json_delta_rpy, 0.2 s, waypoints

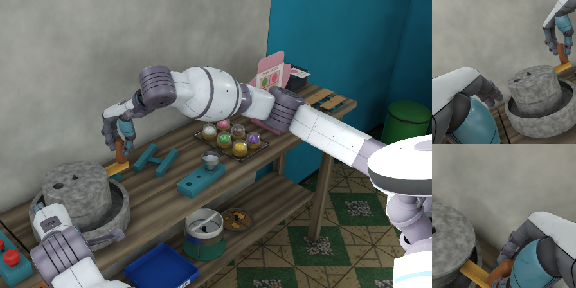R 961 -59 988, 6 1 -100, 95 -31 5, 20, tips 21 38 154, 30 80 155, 6 76 155. L 901 292 971, 22 -37 -90, -79 47 -38, 119, tips 21 14 152, 29 -130 153, 6 -130 155. Base. Camera 359 891 1722, 27 -79 -55, -94 -34 2

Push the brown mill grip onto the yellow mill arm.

{"right": {"position": {"x": -1.1, "y": -0.8, "z": 0.0}, "rotation": {"roll": 0.1, "pitch": 0.0, "yaw": 0.0}, "grip": 0.17, "thumb": {"thumb_x": 0.2, "thumb_y": -0.1, "thumb_z": -0.3}, "index": {"index_x": -0.2, "index_y": 0.9, "index_z": -0.1}, "middle": {"middle_x": 0.1, "middle_y": 0.9, "middle_z": -0.1}}, "left": {"position": {"x": 0.2, "y": 0.0, "z": 0.1}, "thumb": {"thumb_x": -0.4, "thumb_y": 0.4, "thumb_z": 0.5}, "index": {"index_x": 0.1, "index_y": -0.5, "index_z": 0.1}, "middle": {"middle_x": -0.4, "middle_y": 0.2, "middle_z": 0.2}}, "base": {"forward": 0.0, "left": -0.1, "turn_left": 0.0}}
